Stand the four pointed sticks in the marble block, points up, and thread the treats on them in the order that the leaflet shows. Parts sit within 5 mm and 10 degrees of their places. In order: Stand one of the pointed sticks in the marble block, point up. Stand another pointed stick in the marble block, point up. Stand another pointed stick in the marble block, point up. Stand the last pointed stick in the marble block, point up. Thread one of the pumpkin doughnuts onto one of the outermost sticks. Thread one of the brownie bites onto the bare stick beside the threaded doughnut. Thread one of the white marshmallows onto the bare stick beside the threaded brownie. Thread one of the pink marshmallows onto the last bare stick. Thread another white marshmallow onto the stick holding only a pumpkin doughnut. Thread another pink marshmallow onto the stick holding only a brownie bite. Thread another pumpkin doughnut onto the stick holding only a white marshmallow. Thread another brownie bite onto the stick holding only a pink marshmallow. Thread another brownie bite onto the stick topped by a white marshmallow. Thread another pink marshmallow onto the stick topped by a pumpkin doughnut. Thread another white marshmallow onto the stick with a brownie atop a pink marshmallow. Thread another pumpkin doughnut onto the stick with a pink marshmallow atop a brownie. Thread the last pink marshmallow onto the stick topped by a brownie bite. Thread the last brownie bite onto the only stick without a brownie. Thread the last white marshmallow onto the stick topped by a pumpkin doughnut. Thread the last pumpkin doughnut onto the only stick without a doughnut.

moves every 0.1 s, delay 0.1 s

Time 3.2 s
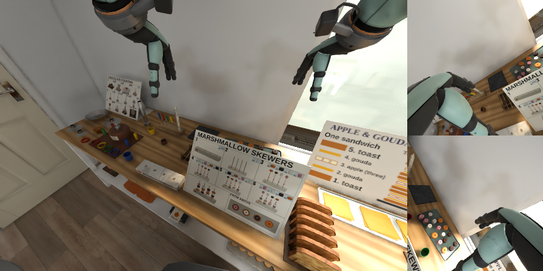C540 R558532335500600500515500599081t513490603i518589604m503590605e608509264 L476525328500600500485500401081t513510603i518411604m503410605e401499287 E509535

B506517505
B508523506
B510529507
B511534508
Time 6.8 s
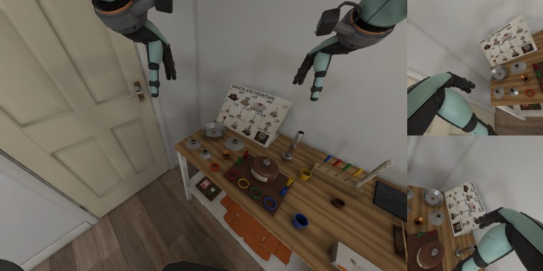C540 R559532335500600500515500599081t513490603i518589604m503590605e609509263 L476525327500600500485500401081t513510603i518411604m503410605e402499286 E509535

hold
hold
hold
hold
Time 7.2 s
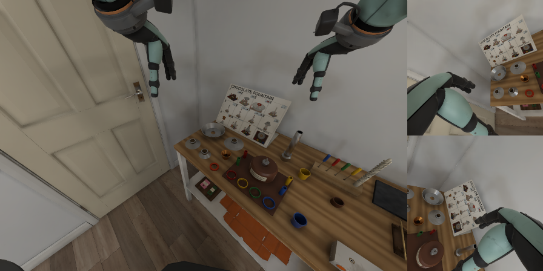C540 R558532335500600500515500599081t513490603i518589604m503590605e608509264 L476525328500600500485500401081t513510603i518411604m503410605e401499287 E509535

hold
hold
hold
E496500
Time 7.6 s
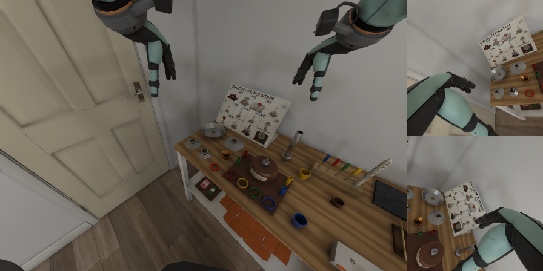C540 R558532335500600500515500599081t513490603i518589604m503590605e608509264 L476525328500600500485500401081t513510603i518411604m503410605e401499287 E509535

E480502
E453504
E421507
E391510
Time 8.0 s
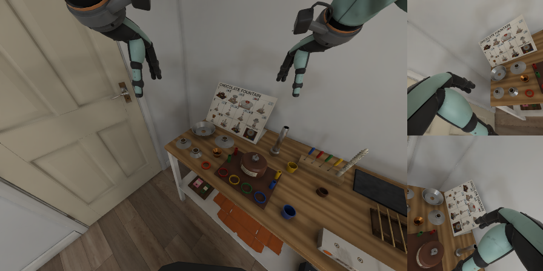C541 R546531342500600500503500600081t513490603i518589604m503590605e604509276 L464525325500600500497500400081t513510603i518411604m503410605e396499275 E502535

E367512
E351514
E345514
E349514
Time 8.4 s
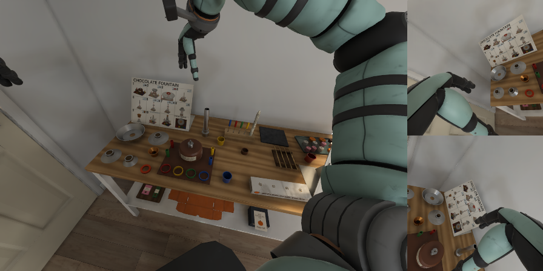C543 R478531351500600500448500586081t513490603i518589604m503590605e562508328 L419524292500600500552500414081t513510603i518411604m503410605e388499213 E469538

E362513
E383511
E412508
E445505
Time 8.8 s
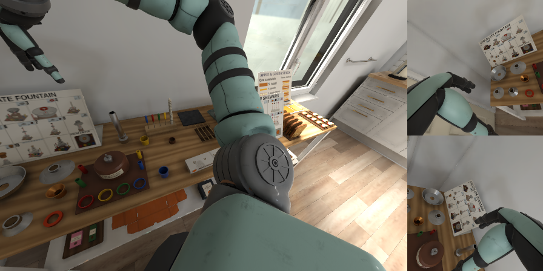C544 R415531320500600500409500543081t513490603i518589604m503590605e498508348 L399524239500600500591500458081t513510603i518411604m503410605e417499156 E435542

hold
hold
hold
hold
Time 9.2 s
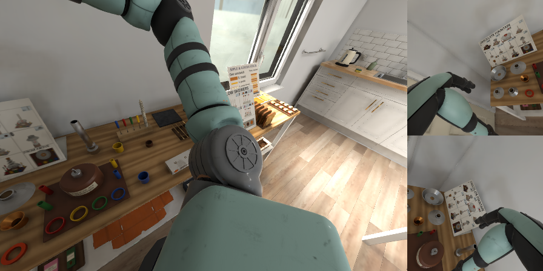C543 R404531308500600500405500530081t513490603i518589604m503590605e482508347 L399524225500600500596500470081t513510603i518411604m503410605e428499146 E427542

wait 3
R501498499499501500500
R499497499497502502500
R497495499493504504500
R495493498489507505500e502502502
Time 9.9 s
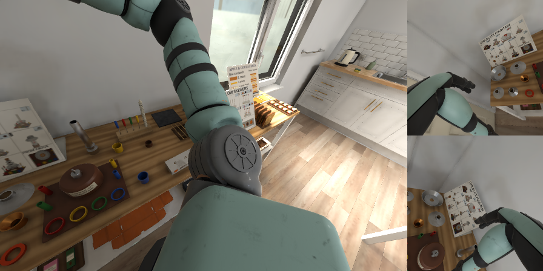C543 R403530308498600497405499532081t513490603i518589604m503590605e482508347 L399524225500600500596500471081t513510603i518411604m503410605e429499146 E427542

R493490498485510507500e503502503
R491487498480513509500e503504504
R489484498475515510500e504505505
R488479499470517510500e505507506
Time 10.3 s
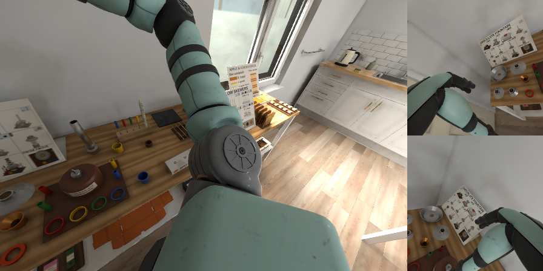C543 R399526306484595472412500548081t513490603i518589604m503590605e483509348 L399524225500600500596500471081t513510603i518411604m503410605e429499146 E427542

R487474501465518511500e505508507
R486470504461520511500e507509508
R487464507456521511500e508507507
R489460511452521511500e509508508
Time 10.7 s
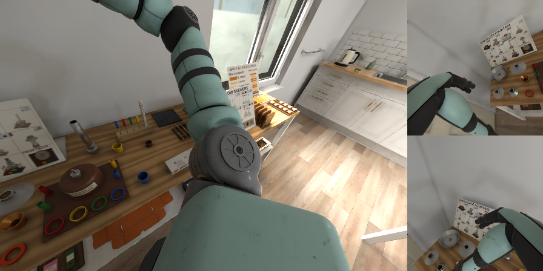C543 R391513306458564435428520566081t513490603i518589604m503590605e486512351 L399524225500600500596500471081t513510603i518411604m503410605e429499145 E427542

R491455517448520510500e509509508
R495452523444518509500e510507507
R499451529441516508500e510508507
R503450535439514508500e511508507
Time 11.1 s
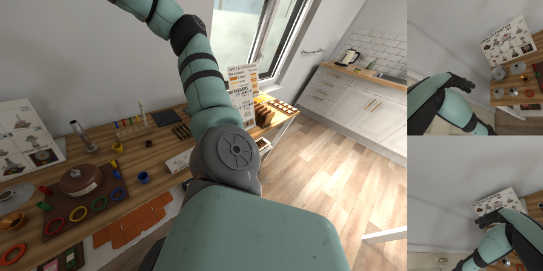C543 R387491314432496427441562552081t513490603i518589604m503590605e490515354 L399524225500600500596500471081t513510603i518411604m503410605e428499145 E427542

R507451540437510508500e511509507
R512453544436506509500e512507506
R517456547437503509500e512508506
R521459548439499510500e511507505
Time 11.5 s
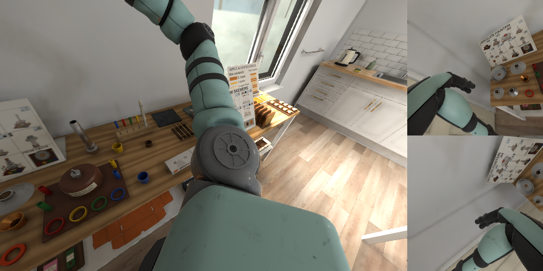C543 R390469334429436472436576488081t513490603i518589604m503590605e496518357 L399524225500600500596500471081t513510603i518411604m503410605e429499145 E427542

R523463548442495512500
R526468546445492513500
R528472544449490514500
R528475540454489514500
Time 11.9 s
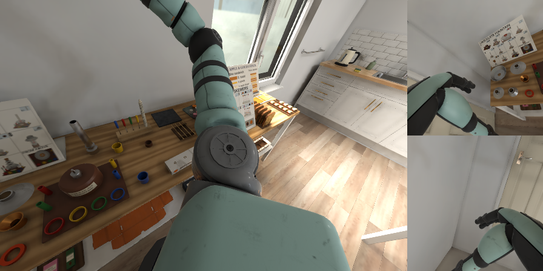C543 R400453357440426530431528433081t513490603i518589604m503590605e501521359 L399524225500600500596500471081t513510603i518411604m503410605e429499145 E427542

R528478536460488515500
R527481532465487516500
R525484528470488515500e505505502
R522487523475489513500e508499500
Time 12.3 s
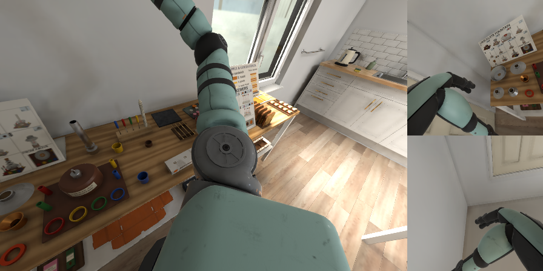C543 R412446375446441560446469421081t513490603i518589604m503590605e505523360 L399524225500600500596500471081t513510603i518411604m503410605e428499145 E427542

R520489517480490512500
R516492512485493509500
R512493508490495507500
R507495504494497504500
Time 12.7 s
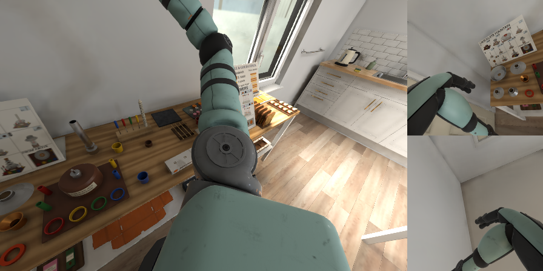C543 R420442383446450568463441428081t513490603i518589604m503590605e508523360 L399524225500600500596500471081t513510603i518411604m503410605e428499145 E427542

hold
hold
R501498498
hold
hold
